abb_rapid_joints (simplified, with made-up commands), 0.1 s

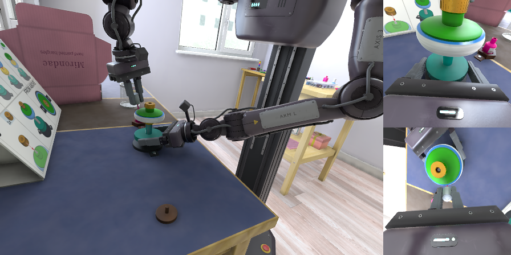R joints 91 31 -114 85 -73 14 -137, 466 -172 988, -22 2 -97, 96 18 -22, 18. L joints 12 18 -68 77 10 2 -158, 442 -126 877, 60 -74 -31, -78 -63 0, 90. Torso joints 885. Base. Camera 720 385 1173, -61 -68 -40, -77 62 12
T_ROB_R: MoveAbsJ [90.9,30.9,-114.3,84.8,-72.9,13.8,-137.1], v10, fine, tool0;
T_ROB_R: g_MoveTo 18.2;
T_ROB_L: MoveAbsJ [11.7,17.7,-68.1,77.2,10.2,2.2,-157.8], v10, fine, tool0;
T_ROB_L: g_MoveTo 89.7;
Set_torso [885.3];
Set_base [0.0,0.0,0.0];

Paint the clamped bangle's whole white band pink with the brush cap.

T_ROB_R: MoveAbsJ [90.8,31.0,-114.2,84.9,-72.7,13.9,-137.2], v20, fine, tool0;
T_ROB_R: g_MoveTo 12.3;
T_ROB_L: MoveAbsJ [11.8,17.6,-68.0,77.0,9.9,2.4,-157.6], v20, fine, tool0;
T_ROB_L: g_MoveTo 83.9;
Set_base [0.0,0.1,0.0];
